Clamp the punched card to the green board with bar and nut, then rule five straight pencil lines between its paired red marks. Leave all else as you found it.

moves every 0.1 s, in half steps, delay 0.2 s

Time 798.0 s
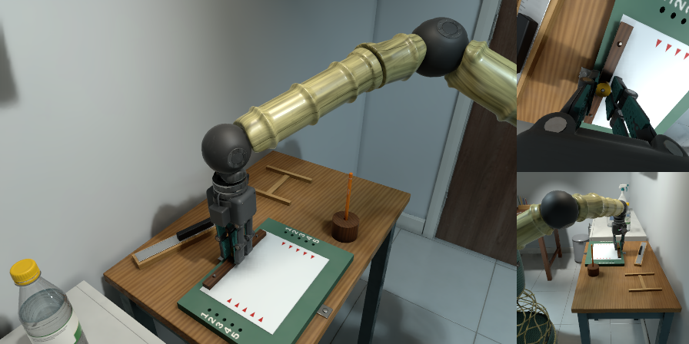C532 R483634394500600500578500438022e588551446

R501498502502610499500
R501498502502610499500e502458462
R501498502503612497500
R501498502501612497500e498460452
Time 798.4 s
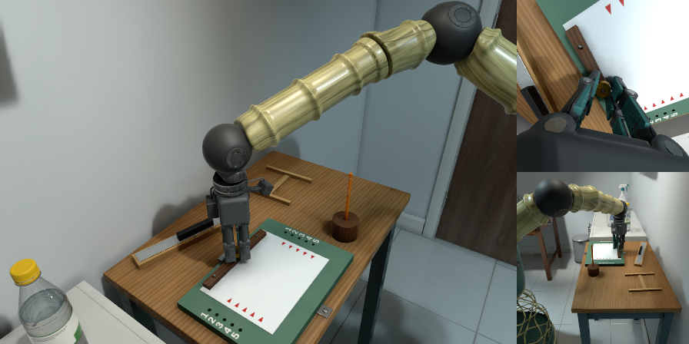C532 R483634394499600499508499400022e589543440

R501498502504610498500
R501498502504610498500e499460445
R501498502504610498500
R499498503502610499500e499464439
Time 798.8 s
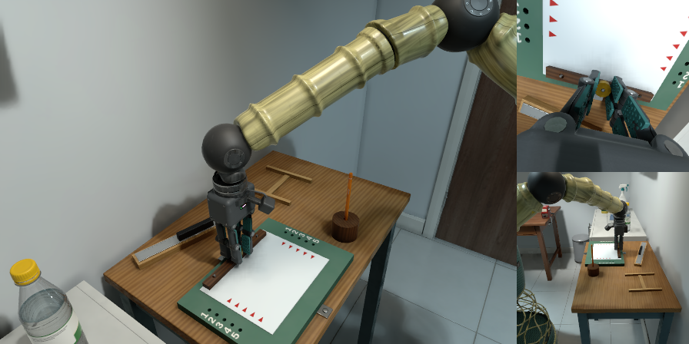C532 R483634394500600499432499427022e589534430

R499498503502610499500
R499498503502612499500e498468433
R499498503504612498500
R499496503504594498511
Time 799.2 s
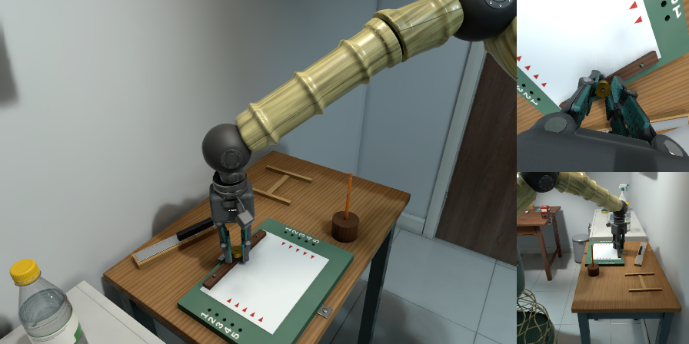C532 R483634394500600499400500501022e589527418

R499496503502552499500e500488465
hold
hold
R500500496502482499500
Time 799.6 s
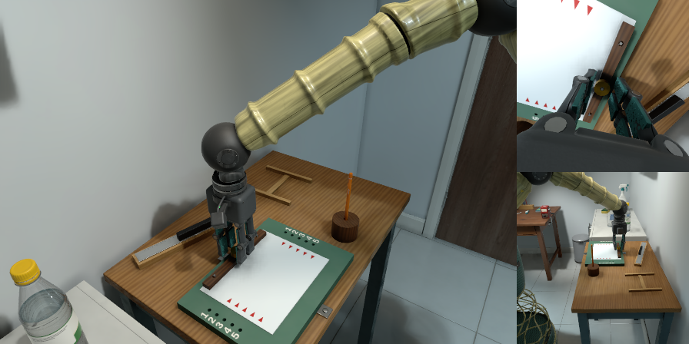C532 R483634395500600500415500553033e589522407

R500500496500444500500
R500502500500412500500e502522558
R502502504500398500500
R500500500500396500500
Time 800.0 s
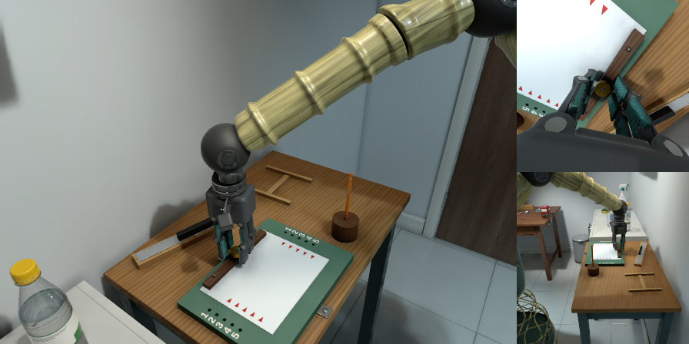C532 R483634394500600500404500527033e589523409

R499498498498398501500e501532561
R500500500498398501500
R501502502498396501500e499538555
R501500497500396500500
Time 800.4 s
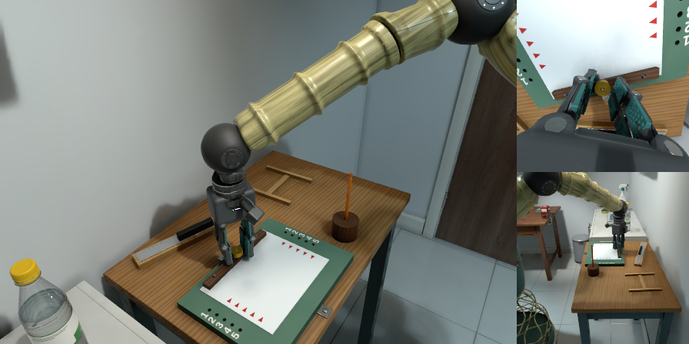C532 R483634394500600500412500453033e589529422

R499500498500398500500e497538547
R500500500500398500500
R501502502500398500500e497540543
R502502499500398500500
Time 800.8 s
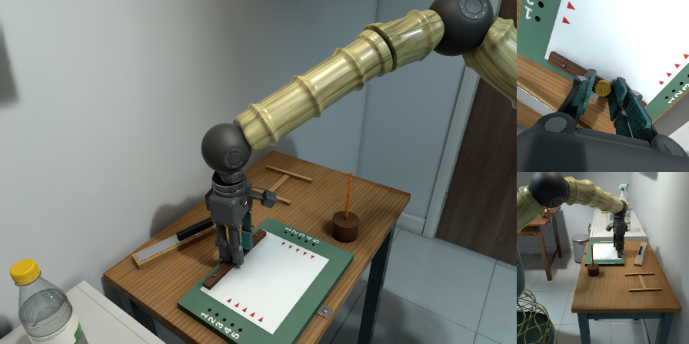C532 R483634394500600500470500405033e589537433

R502500499500396500500e497540537
R500500500498398501500
R500500500497398499500e495540528
R500500500500396500500
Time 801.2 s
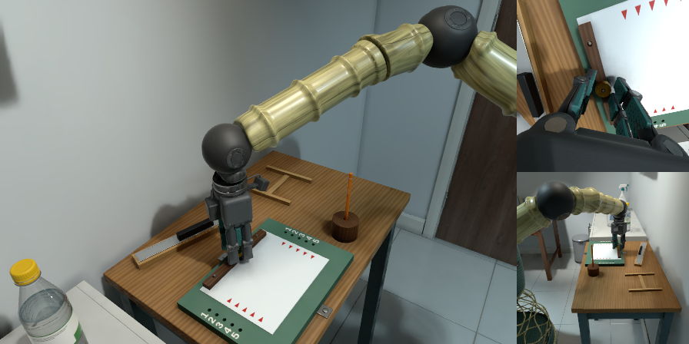C532 R483634395500600501545501411033e589545442

R499500498500396500500e495540524
R501500497500398500500
R500502500498398501500e496536521
R500500500498396501500
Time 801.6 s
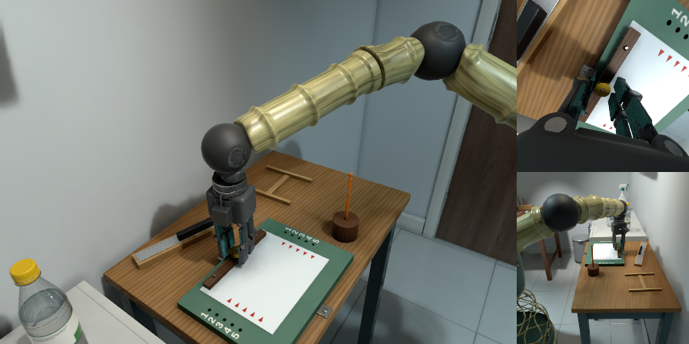C532 R483634394500600500595500468033e588553448

R500500500500396500500e497534517
R499500498500398500500
R502500499500398500500e496534515
R502500499498396501500
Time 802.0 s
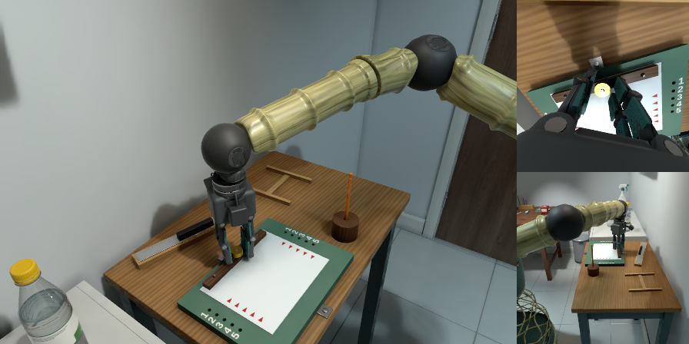C532 R483634395500600500590500543033e587561452

R500500500498396501500e497530512
R499500498500398500500
R500500500500398500500e497526508
R500500500498414501500
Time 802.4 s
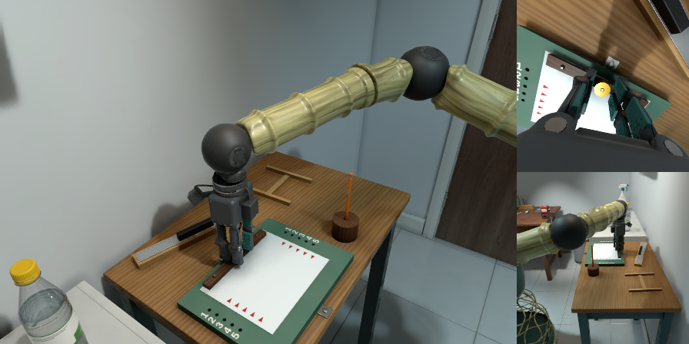C532 R483634395500600500535500594033e587567454

R501500502500452500500
hold
R501500497500498500500
hold
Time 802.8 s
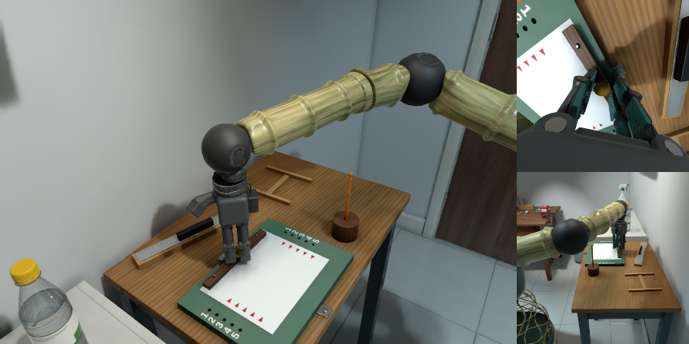C532 R483634395500600500486500599033e586571456

hold
R499498498500500500467
hold
R500500500
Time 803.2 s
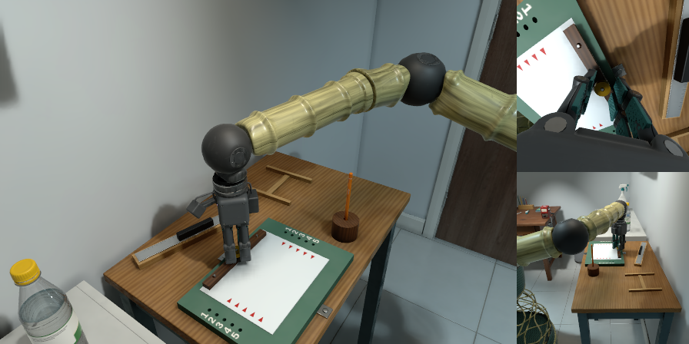C532 R483634395500600500486500599033e586571456

hold
R501500502500516500500
R501500502500556500500e502492499
R501500502502590499500
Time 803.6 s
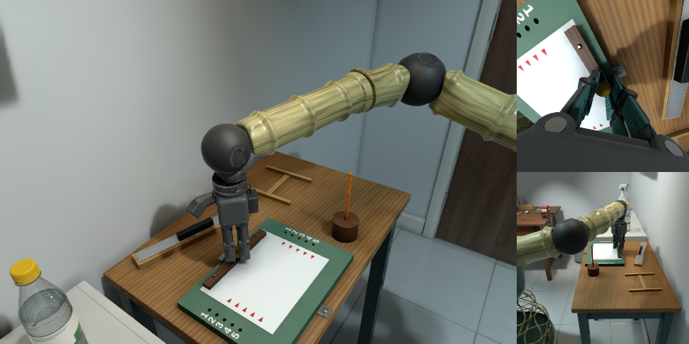C532 R483634394500600500487500599022e586571455

R500500500502602499500e502476490
R500500500502604499500
R501500502502604499500e501472488
R501500502502604499500
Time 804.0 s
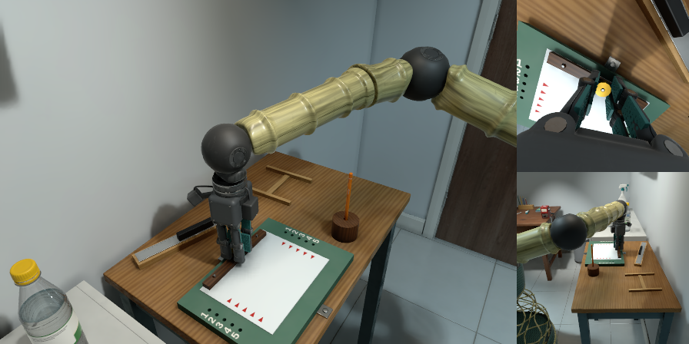C532 R483634394500600500549500587022e586567454

R501500502502602499500e502470486
R501500502502604499500
R501500502502604499500e503466481
R501500502503604497500
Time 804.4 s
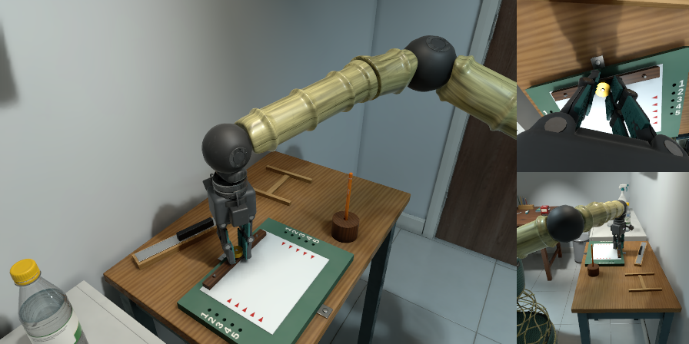C532 R483634394499600499596501528022e587561452

R501500502501602497500e501466478
R501498502502602499500e501468478
R501498502502604499500
R501498502502604499500e500462471
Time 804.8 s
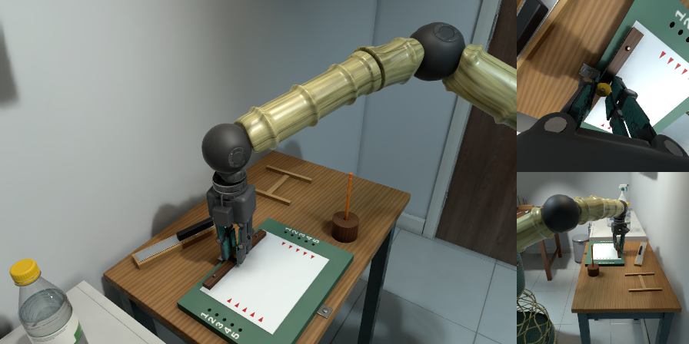C532 R483634394500600499588500453022e588554448

R501498502503602497500
R501498502501602497500e500462465
R501498502502604499500e502464466
R501498502502604499500
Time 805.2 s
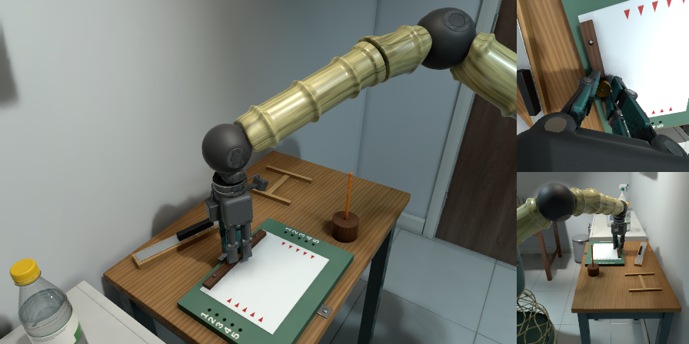C532 R483634394500600500531500405022e589546443

R501498502502602499500e501460458
R501498502502602499500
R499498503502604499500e500460452
R499498503502604499500
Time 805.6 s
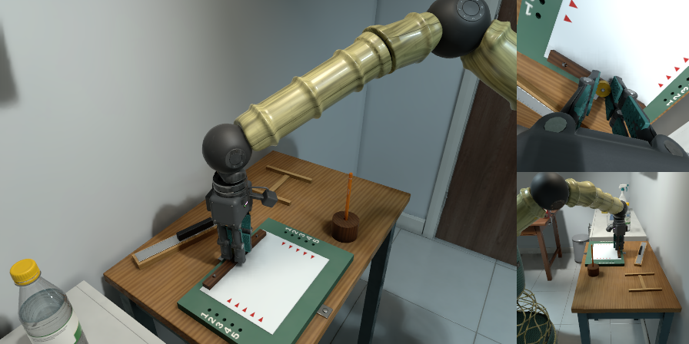C532 R483634394500600499456499410021e589538435

R499498503502604499500e499464445
R499498503504604498500
R499498503504602498500e498468437
R499498503502602499500
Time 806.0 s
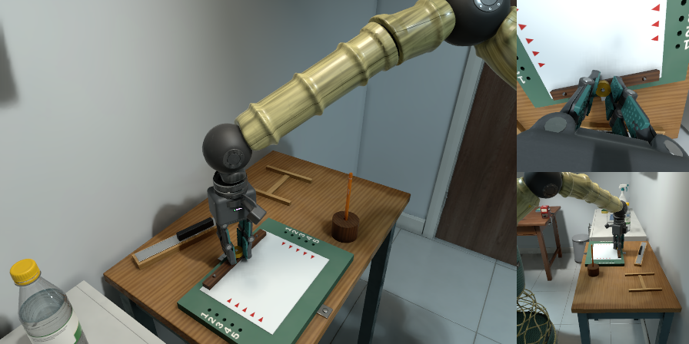C532 R483634394499600499406499467021e590530425

R499496503502604499500
R499496503502588499511e497476440
R499496503504548498500
hold
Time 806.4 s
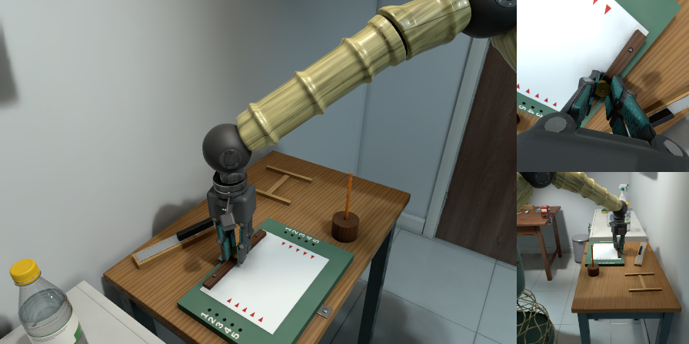C532 R483634394500600499408500540021e589524412

R500500500502502499500
R501500497500484500500
R502500499500442500500e502514539
R500500500500408500500
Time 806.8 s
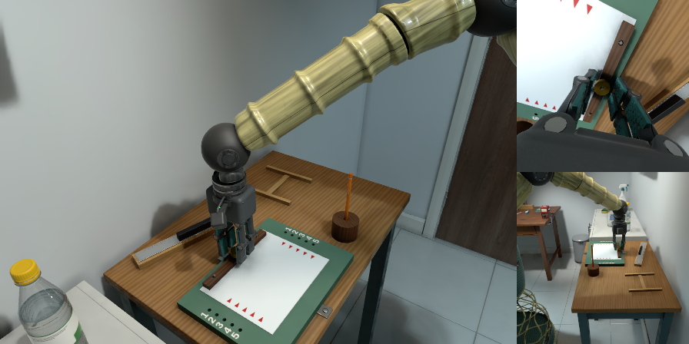C532 R483634395500600500414500551033e589522408

R498502501498394501500e501530565
R500500500500392500500e501532565
R502500499500394500500
R502500499500394500500e500536557
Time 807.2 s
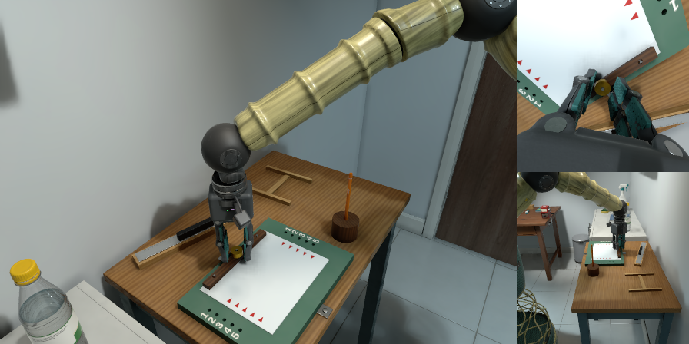C532 R483634395500600500401500486033e589527418

R499500498498394501500
R500502500498394501500
R500500500500394500500e496542546
R501500497500394500500
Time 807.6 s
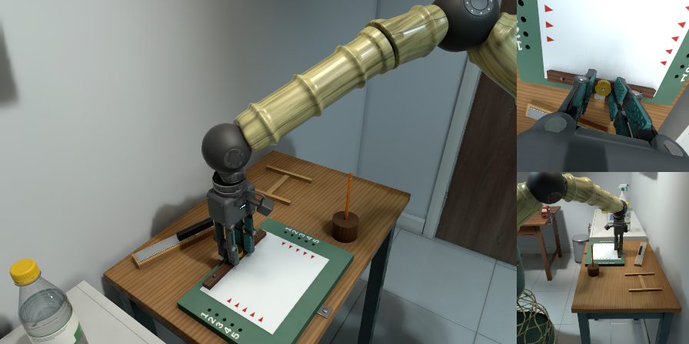C532 R483634395500600500440500420033e589534430

R500500500500394500500e497542541
R500500500500394500500
R500500500499392498500e495542533
R500502500499394498500
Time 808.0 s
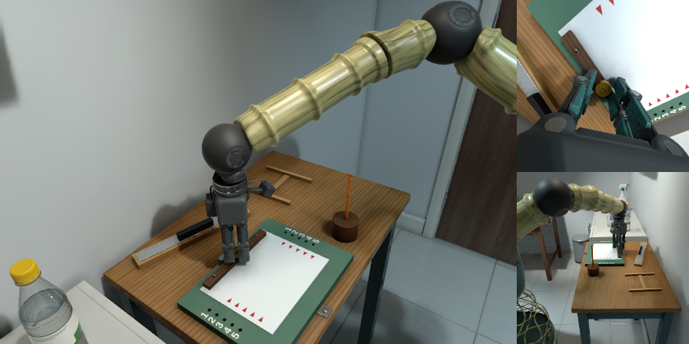C532 R483634395500600500516501401033e589543440

R500502500498394501500e498538529
R502500499498394501500
R502500499498392501500e495538524
R499500498500394500500e495540522
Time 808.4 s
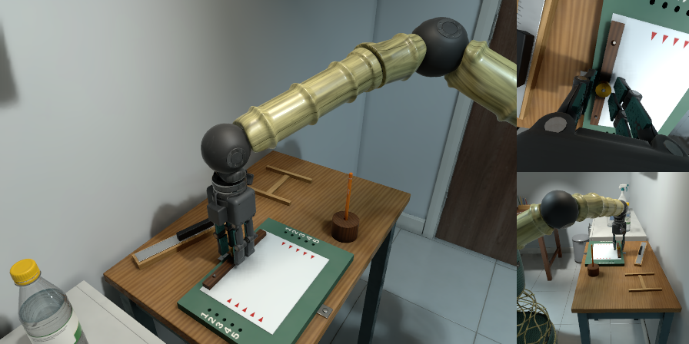C532 R483634395500600500582500442033e588551446

R500500500500394500500
R500500500498394501500e497534517
R501500497498392501500
R500502500500394500500e495534513
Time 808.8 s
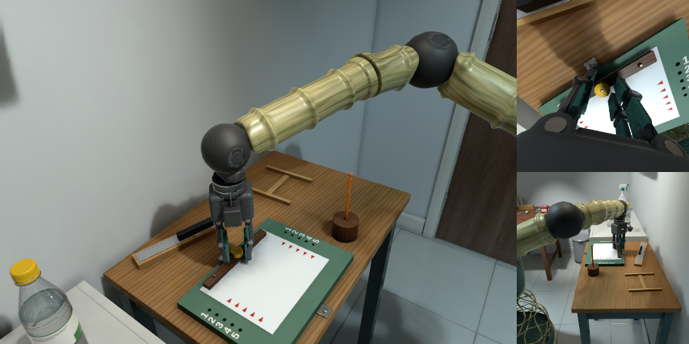C532 R483634395500600500598500518033e587559451

R499500498500394500500
R500500500498410501500e496526511
R500500500498450501500
hold
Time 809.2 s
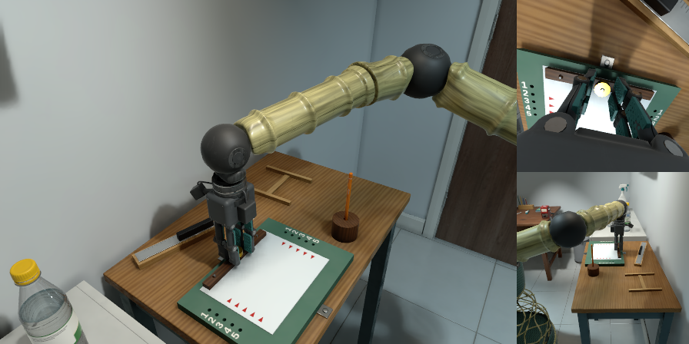C532 R483634395500600500557500582033e586566454

hold
R502500499500500500468
hold
hold
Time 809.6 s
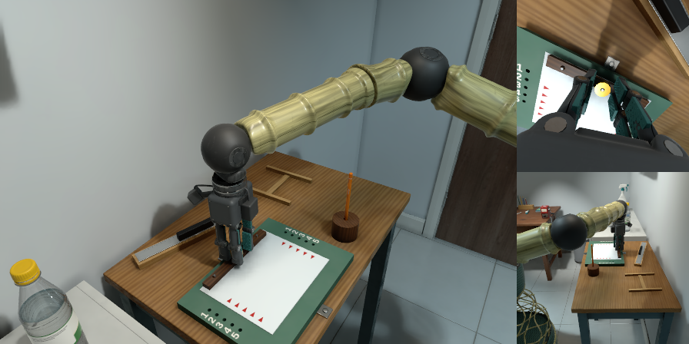C532 R483634395500600500545500589033e586567454

hold
R501498502502504499500
R501498502502536499500e500492496
R501498502502578499500
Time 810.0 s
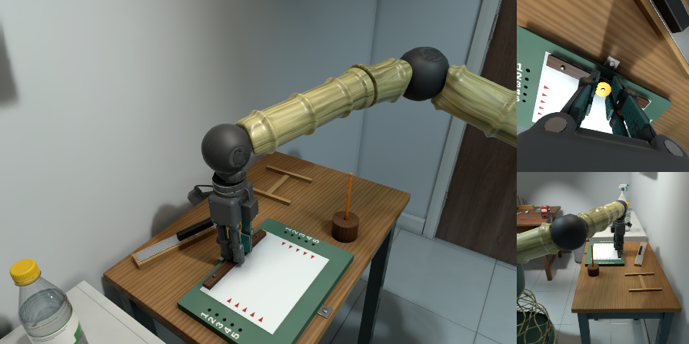C532 R483634394500600500545500589021e586567455

R501498502502602499500e503470488
R501498502502608499500
R501498502502608499500e502468484
R501498502502608499500
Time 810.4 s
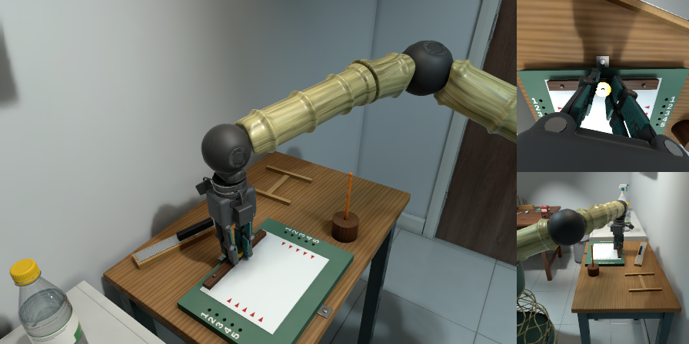C532 R483634394500600499586500550021e587564453

R501498502502608499500e502464479
R501498502504608498500
R501498502503608497500e502464475
R501498502501610497500
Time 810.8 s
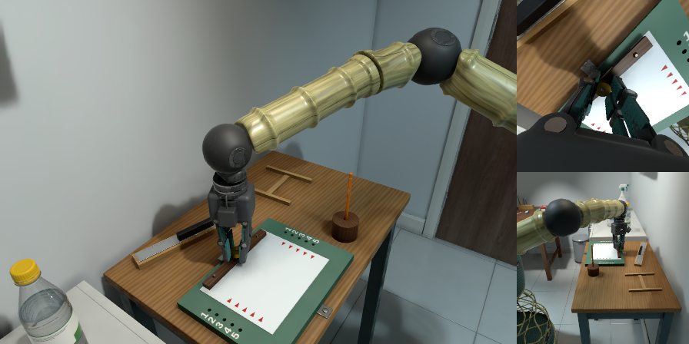C532 R483634394499600499596501473021e588557450

R501498502501610497500e503462472
R501498502502608499500
R501498502502608499500e503460468
R501498502501608497500
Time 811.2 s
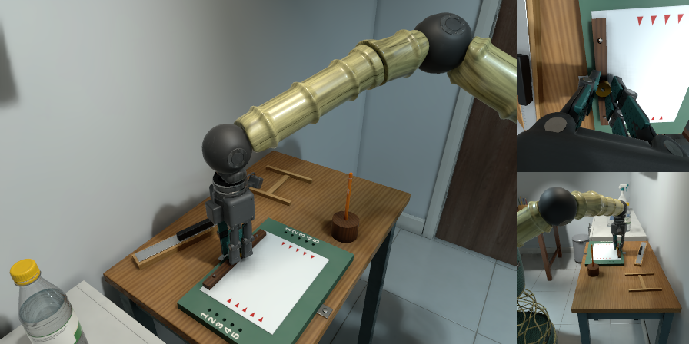C532 R483634394500600499548500412021e588549445

R501498502501608497500e500462461
R501496502504608498500
R500500500500486500500
Re498524525
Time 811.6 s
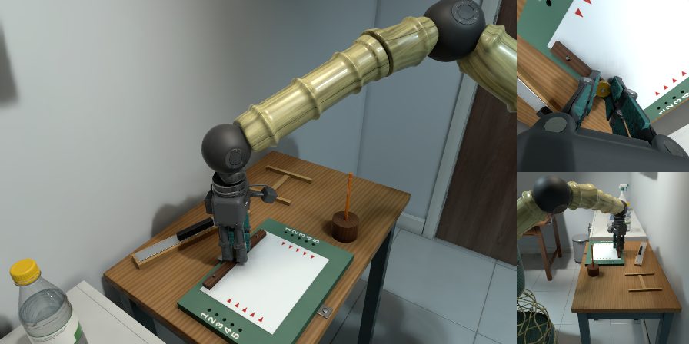C532 R483634394500600499471499404021e589541438

hold
hold
hold
R500500500500500500519
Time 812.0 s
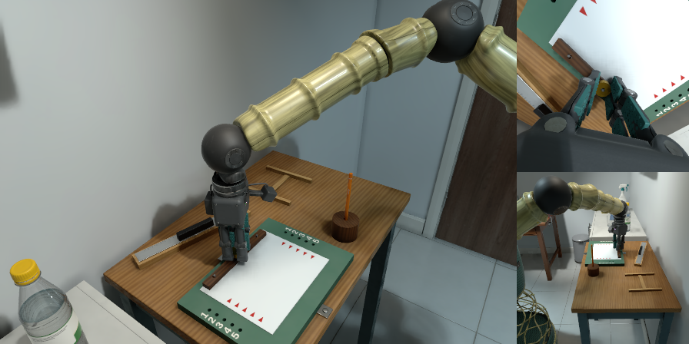C532 R483634394500600499486499401021e589541438

hold
hold
hold
R502496499500500500520
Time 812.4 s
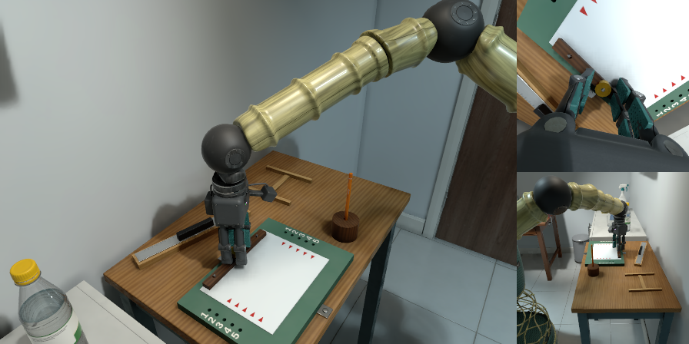C532 R483634394500600499486499401040e589541438

R502472499
R496448502500502500524
R476456520500518500500
R452484544500538500520e480514485
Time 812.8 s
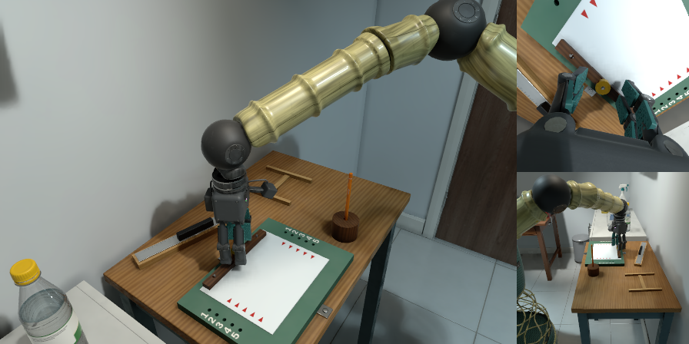C532 R483630395500600499486499401063e589540438

R431504562500556500500e467530480
R422506570502566499520e458538471
R423500568502568499500e455544468
R428502563503562501506
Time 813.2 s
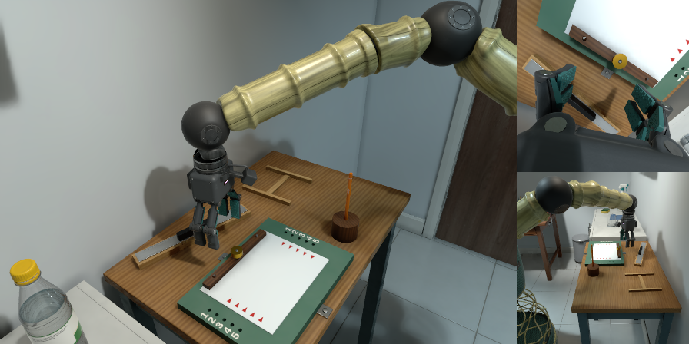C532 R472627405500600499456499410094e586542435

R441504553503548501500
R456500539501534502500
R476500520501520502500
R493500508
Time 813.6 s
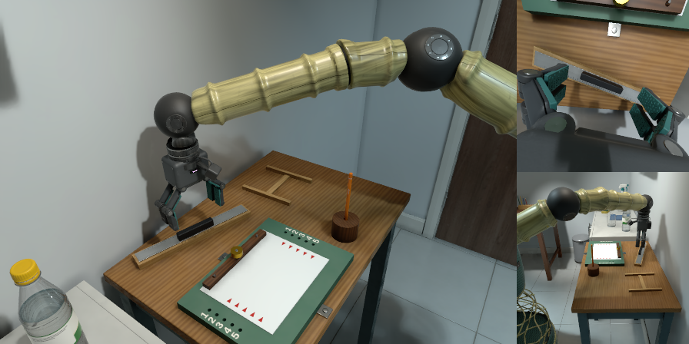C532 R458627417501600499424500435108e577552428

hold
hold
hold
hold
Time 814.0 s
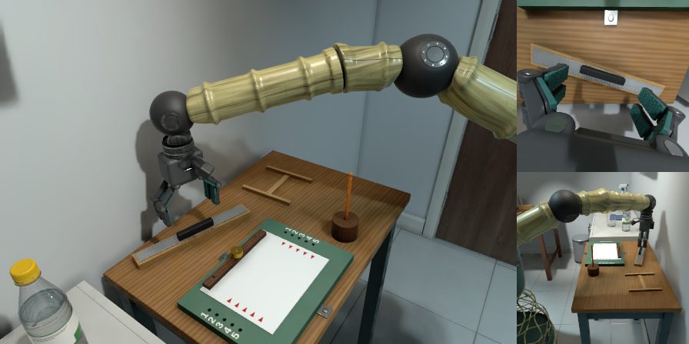C532 R456627419500600500420500440108e575554426

hold
R499516503500500500497
R499534507500502500495
R499544507
R500542504e495520509
R501536502e495518509
